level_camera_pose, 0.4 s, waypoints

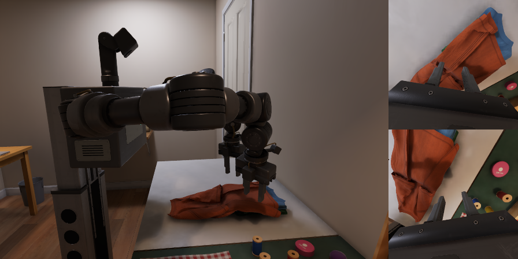R 182 328 633, 5 97 23, 69 14 -72, 41. L 155 343 858, 4 100 -3, 68 -4 -73, 43. Base. Camera 468, 0 18 98, 100 2 0
R545582408505597523569514428041 L539586464504600497568496427043 B500500500

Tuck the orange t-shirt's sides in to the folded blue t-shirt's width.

R533583409503599515538513408038 L528591458501600498537498407038
